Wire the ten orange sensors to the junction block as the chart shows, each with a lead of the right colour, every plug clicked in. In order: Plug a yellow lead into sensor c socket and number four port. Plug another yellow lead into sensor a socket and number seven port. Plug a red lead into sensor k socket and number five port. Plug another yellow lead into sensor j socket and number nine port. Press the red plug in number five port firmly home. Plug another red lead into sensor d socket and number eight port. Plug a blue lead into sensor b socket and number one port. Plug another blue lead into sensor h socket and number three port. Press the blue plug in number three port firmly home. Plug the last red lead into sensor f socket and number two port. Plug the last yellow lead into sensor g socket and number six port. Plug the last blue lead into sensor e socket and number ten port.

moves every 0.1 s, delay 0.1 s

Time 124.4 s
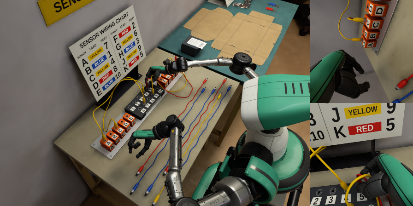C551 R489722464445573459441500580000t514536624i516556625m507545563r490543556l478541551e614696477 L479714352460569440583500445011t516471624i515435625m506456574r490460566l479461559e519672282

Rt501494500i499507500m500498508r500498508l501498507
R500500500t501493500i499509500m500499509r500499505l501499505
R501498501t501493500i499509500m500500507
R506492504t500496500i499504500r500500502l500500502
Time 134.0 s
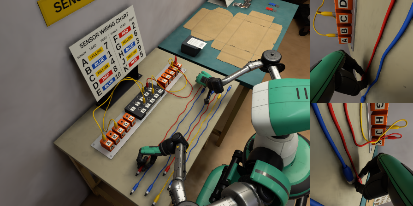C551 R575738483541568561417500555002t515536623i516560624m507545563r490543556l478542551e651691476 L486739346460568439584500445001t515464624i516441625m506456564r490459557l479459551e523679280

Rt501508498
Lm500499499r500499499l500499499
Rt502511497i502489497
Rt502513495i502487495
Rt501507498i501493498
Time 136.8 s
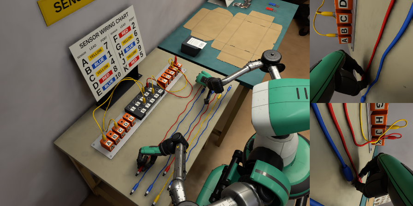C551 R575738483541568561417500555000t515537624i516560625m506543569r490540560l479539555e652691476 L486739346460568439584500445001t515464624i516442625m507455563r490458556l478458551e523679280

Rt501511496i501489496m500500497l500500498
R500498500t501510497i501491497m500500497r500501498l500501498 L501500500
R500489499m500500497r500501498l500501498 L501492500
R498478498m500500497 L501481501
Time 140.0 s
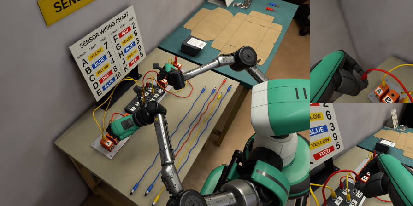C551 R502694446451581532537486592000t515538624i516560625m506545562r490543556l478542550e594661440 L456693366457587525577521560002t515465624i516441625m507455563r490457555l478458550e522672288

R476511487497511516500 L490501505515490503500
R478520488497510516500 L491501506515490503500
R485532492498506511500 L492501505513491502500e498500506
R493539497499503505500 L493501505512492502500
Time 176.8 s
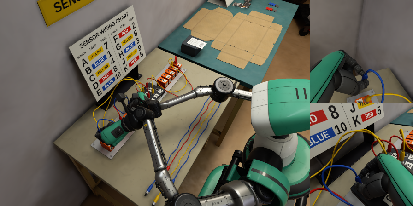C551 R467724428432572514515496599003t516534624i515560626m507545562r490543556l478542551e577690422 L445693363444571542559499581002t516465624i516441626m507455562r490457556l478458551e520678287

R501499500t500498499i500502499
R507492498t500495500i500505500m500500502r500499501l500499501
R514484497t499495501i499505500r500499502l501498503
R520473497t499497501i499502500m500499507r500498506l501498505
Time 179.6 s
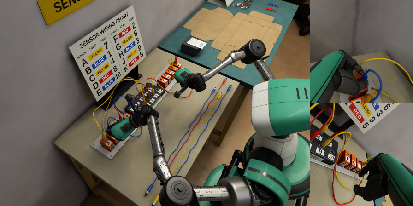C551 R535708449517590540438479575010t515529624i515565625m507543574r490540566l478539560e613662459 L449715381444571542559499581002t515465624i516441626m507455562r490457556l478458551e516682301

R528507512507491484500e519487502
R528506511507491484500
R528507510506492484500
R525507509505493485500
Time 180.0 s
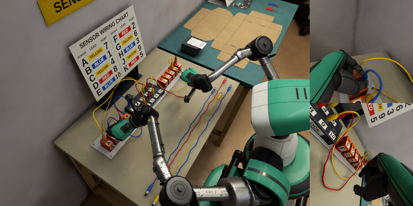C551 R547710455531580551425488565010t515529624i515565625m507543574r490540566l478539560e621659461 L449715381444571542559499581002t515465624i516441626m507455562r490457556l478458551e516682301

R522507509505493487500
R519505507505494489500
R516504506504495491500
R513503504503496493500
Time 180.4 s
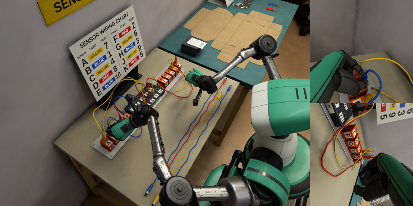C551 R555712458538571559418496557010t515529624i515565625m507543574r490540566l478539560e625659463 L449715381444571542559499581002t515465624i516441626m507455562r490457556l478458551e516682301

R509502503502497495500
R505501502501499497500
hold
hold
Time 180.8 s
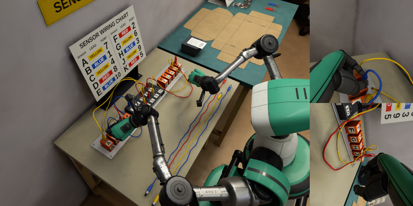C551 R558713459540568561417499555010t515529624i515565625m507543574r490540566l478539560e627659463 L449715381444571542559499581002t515465624i516441626m507455562r490457556l478458551e516682301

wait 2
L500502500499500499500
L500504500498500499500
L500505500498500499500
L500504500
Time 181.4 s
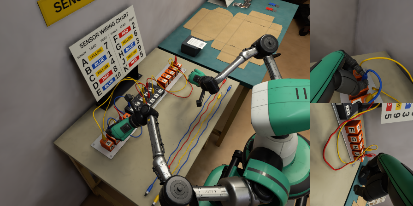C551 R557713459540568561417500555010t515529624i515565625m507543574r490540566l478539560e627659463 L449716381445572541559500581002t515465624i516441626m507455562r490457556l478458551e516682301

L500503500
L500503500
L500503500
L500503499
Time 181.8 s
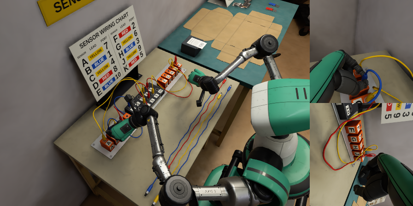C551 R557713459540568561417500555010t515529624i515565625m507543574r490540566l478539560e627659463 L449717381445573541559500581002t515465624i516441626m507455562r490457556l478458551e516683301

L500502499
L500502500
L500503501
L500504501
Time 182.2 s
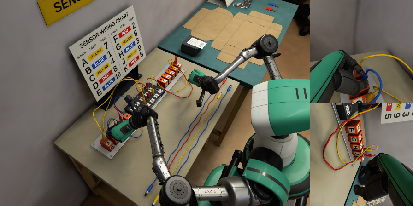C551 R558713459540568561417499555010t515529624i515565625m507543574r490540566l478539560e627659463 L449718381445573541559500581002t516465624i516441626m507455562r490457556l478458551e516683301

L499504500t501487496i501513496
L499505500t502485495i502515495
L499506500t502483494i503517494
Lt501481493i503519493
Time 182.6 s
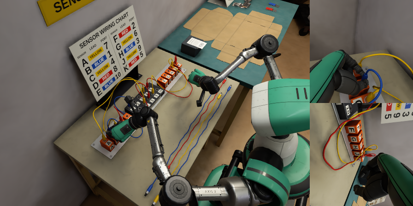C551 R558713459540568561417499555010t515529624i515565625m507543574r490540566l478539560e627659463 L448719381445572541559500581001t516465624i516442626m507455562r490457556l478458551e516684301

Lt501479492i503521491
L500504500i503522491
hold
Lt501479491
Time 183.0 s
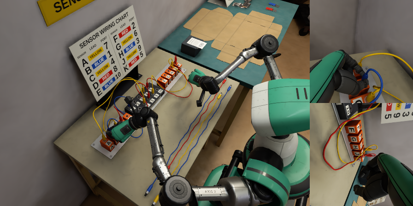C551 R558713459540568561417499555010t515529624i515565625m507543574r490540566l478539560e627659463 L448720381445573541559500581001t517464624i519442626m507455562r490457556l478458551e516684302

Li493521490
hold
Lt503479492
L499504500i501521491
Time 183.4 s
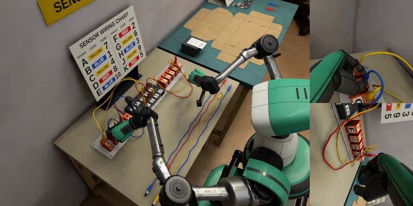C551 R558713459540568561417499555010t515529624i515565625m507543574r490540566l478539560e627659463 L449719382445572541559500581000t513464624i517443626m507455562r490457556l478458551e516684302

Lt507478492i503519492
hold
Li498521490
hold
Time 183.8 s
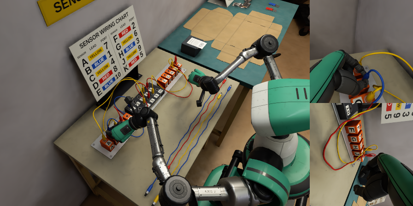C551 R558713459540568561417499555010t515529624i515565625m507543574r490540566l478539560e627659463 L448720382444572541559500581000t516464624i517442626m507455562r490457556l478458551e516684302

Li502521491
R500500500 L500503499t506472487i503527487
L501503499t505470486i501529485
L501502498t504469485i498530483
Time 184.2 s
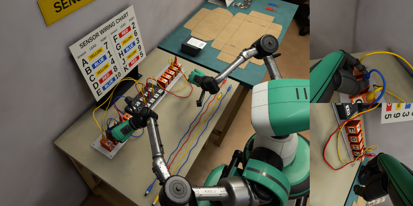C551 R558713459540568561417499555010t515529624i515565625m507543574r490540566l478539560e627659463 L449720381445573541559500581000t517464624i521443626m507455562r490457556l478458551e516684301

L501505498i503530485
L500507499i505529486
L500507500
L500508501
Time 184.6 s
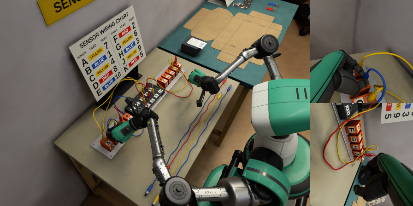C551 R558713459540568561417499555010t515529624i515565625m507543574r490540566l478539560e627659463 L449720381444572541559500581000t517463624i516443626m507455562r490457556l478458551e516684301

L500509501
L500509501
L500510501t503471486
L500511501
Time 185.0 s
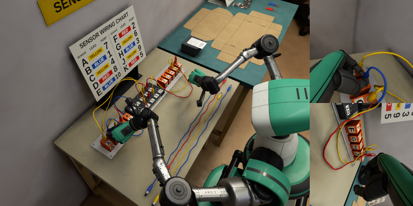C551 R558713459540568561417499555010t515529624i515565625m507543574r490540566l478539560e627659463 L449720381444572541559500581000t519463624i516443626m507455562r490457556l478458551e516685301

L500512502
L499512502t500472487i506529485
L498511502
L497512502t496473487
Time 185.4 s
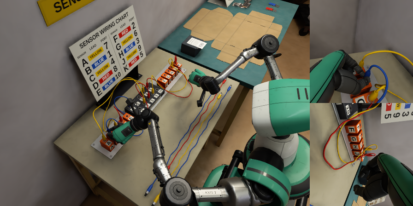C551 R558713459540568561417499555010t515529624i515565625m507543574r490540566l478539560e627659463 L449721380444572541559500581000t523462623i516444625m507455562r490457556l478458551e516685301

L497513502
L497514502t496474488i506529485
L497515503
L497515503
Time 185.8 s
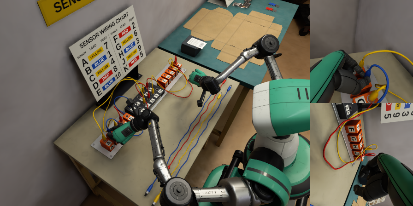C551 R558713459540568561417499555010t515529624i515565625m507543574r490540566l478539560e627659463 L449722380443571541559500581000t524462623i516445625m507455562r490457556l478458551e516686301

hold
L497511503e500498503
L497506503
L497502503
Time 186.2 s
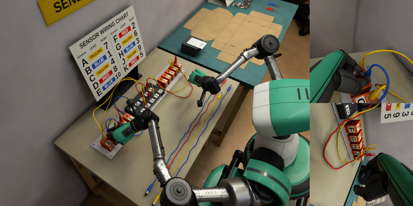C551 R558713459540568561417499555010t515529624i515565625m507543574r490540566l478539560e627659463 L449722380443572541559500581000t524462623i516445625m507455562r490457556l478458551e516684301

L496499503
L496498503
L497498503
L498499503
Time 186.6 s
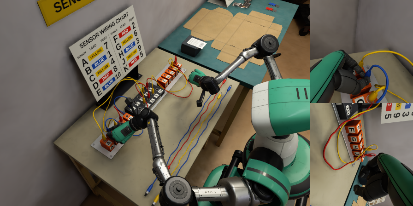C551 R558713459540568561417499555010t515529624i515565625m507543574r490540566l478539560e627659463 L449721381445573540559500581000t523462623i516445625m507455562r490457556l478458551e516684301

hold
Lt502481492i504522489m500500501
Lt501484493r500500501
Lt501483492
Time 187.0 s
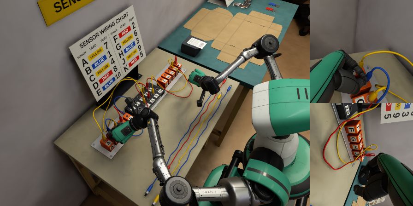C551 R558713459540568561417499555010t515529624i515565625m507543574r490540566l478539560e627659463 L449721381445573540559500581000t517457622i517448624m507455563r490457556l478458551e516684301

L498501502t501486494i503517492m500500502r500501502l500500501
L499501500t500497498i501505497r499500503l501501503
L500501500t499510502i499491501m500503507r500501504l501502506
L499500500t498513502i498488501m500501506r500502507l500501504
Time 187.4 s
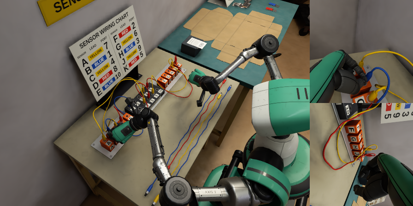C551 R558713459540568561417499555010t515529624i515565625m507543574r490540566l478539560e627659463 L449721381445573541559500581000t516458622i517447624m507455565r490457559l479459553e516684301

L499497501499500498500t498513503
L498494502496500495500t500510502i499494501m500500502r500502503l500500502
L498491502494500492500t501503500m499500502r500500502
L497490502492500489500m499500502
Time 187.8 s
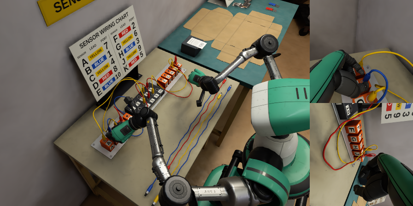C551 R558713459540568561417500555010t515529624i515565625m507543574r490540566l478539560e627659463 L449720381448577538559500581011t515473625i515436625m507457571r490460565l478460557e516683303

L497491502493500489500t500498500m500500502l500500501
L498492503494500491500t500499500m500500502l500500501
L499495501496500495500
L500497501498500498500
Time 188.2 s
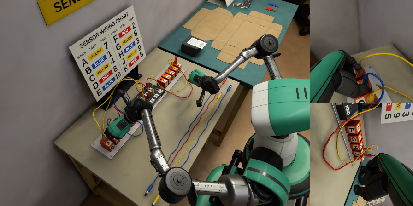C551 R558713459540568561417499555010t515529624i515565625m507543574r490540566l478539560e627659463 L448717382459586531559499581010t515471624i515435626m506457574r490459566l478460559e516680309

Ll501501501
hold
hold
L500501501
L499501503
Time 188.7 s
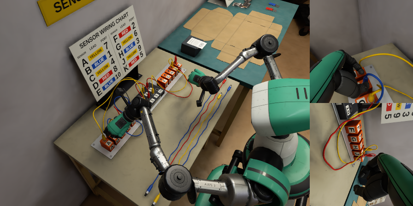C551 R558713459540568561417499555010t515529624i515565625m507543574r490540566l478539560e627659463 L448716382460587530559499581010t515471624i515435626m506457574r490460566l479461560e516680310

hold
hold
L500500500
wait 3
Lt499497500i500504500
L500499500t500496500i501506500
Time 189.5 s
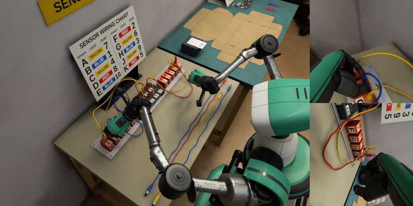C551 R558713459540568561417500555010t515529624i515565625m507543574r490540566l478539560e627659463 L448717383460587530559499581010t515471624i515435626m506457574r490460566l479461560e516681310

Lt500496500i501506500
Lt500496500i500506500
Lt500496500i500506500
Lt500501500i500502499
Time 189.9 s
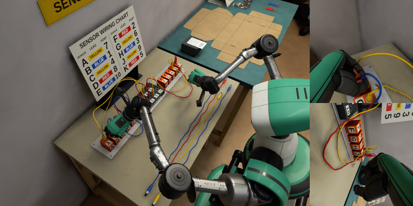C551 R558713459540568561417499555010t515529624i515565625m507543574r490540566l478539560e627659463 L448716383460587530559499581003t515467624i516441626m506457574r490460566l479461560e516680311

Lt501493497i502509496m500500499r500500499l500500499
Lt502484494i503516493m500500497r500500497l500500497
Lt503478492i504521491l501500497
Lm500500497r500500497
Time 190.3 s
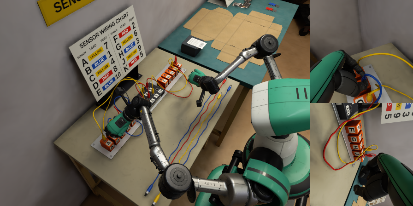C551 R558713459540568561417500555010t515529624i515565625m507543574r490540566l478539560e627659463 L448717383460587530559499581000t515466624i516444625m506456572r490460564l479461558e516681311

Lt503478492m500500497r500500497l501499497
L500500500i504520491m500500497
Lt503478491i504521490m500500497r500500497l500500498
L500501500t503477491m500500497r500500497l500500498
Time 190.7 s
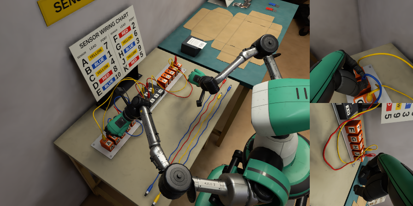C551 R558713459540568561417499555010t515529624i515565625m507543574r490540566l478539560e627659463 L448716383460587530559499581000t515465624i516445625m506456569r490460561l479460555e516680311

Lm500500497l500500498
L500502500t503478491m500500497r500499498l500499498
L500503500m500500497r500499498
hold
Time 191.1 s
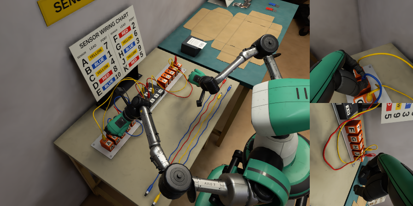C551 R558713459540568561417499555010t515529624i515565625m507543574r490540566l478539560e627659463 L448717383460587530559499581000t515465624i517444625m506456565r490459558l479460552e516681311

L500504500m500499498r499499499l500499499
hold
L499505500
Lr500499499l500499500
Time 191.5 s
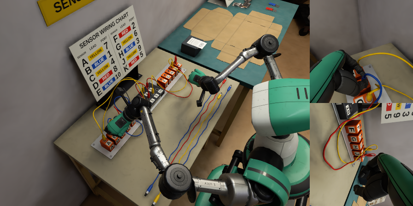C551 R558713459540568561417499555010t515529624i515565625m507543574r490540566l478539560e627659463 L448717383460586530559499581000t516465624i517444625m506455562r490458557l478459551e516681311

hold
hold
L500505499t503475489i504524488r500499500
L500506498t503472487i504527486
L500507498i505527486e500499499
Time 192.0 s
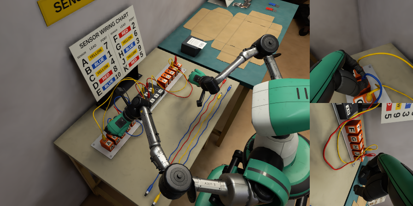C551 R558713459540568561417499555010t515529624i515565625m507543574r490540566l478539560e627659463 L448717383459586530559499581000t516465624i517445625m506455562r490457556l478458551e516681310

L499508498
L499508499
L499509499
L499510500
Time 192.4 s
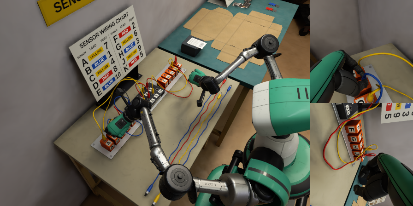C551 R558713459540568561417499555010t515529624i515565625m507543574r490540566l478539560e627659463 L448717382459586530559499581000t516465623i516445625m506455562r490457556l478458551e516680310

L499511500
L499512501
L499512501
L499510501
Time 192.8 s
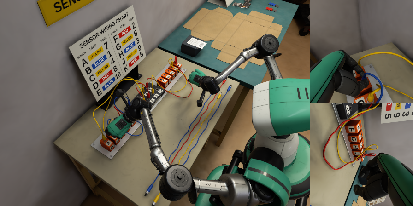C551 R558713459540568561417499555010t515529624i515565625m507543574r490540566l478539560e627659463 L448718382459586530559499581000t517465623i516445625m506455562r490457556l478458551e516681310

L499512501
L499513501
L498514501i506528485
L498515501499500498500
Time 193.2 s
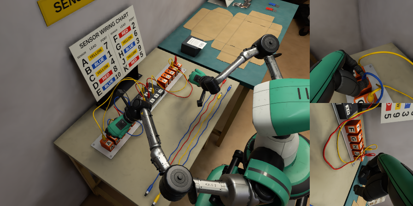C551 R558713459540568561417499555010t515529624i515565625m507543574r490540566l478539560e627659463 L448719382459586531559500581000t517465623i516445625m506455562r490457556l478458551e516681309

L498516501
hold
L498515502
L499510502
L499505502
L499502503
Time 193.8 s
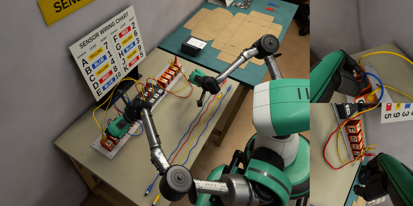C551 R558713459540568561417499555010t515529624i515565625m507543574r490540566l478539560e627659463 L448718382459586530559499581000t517465623i516445625m506455562r490457556l478458551e516681310

L499499503
L499499503
hold
hold
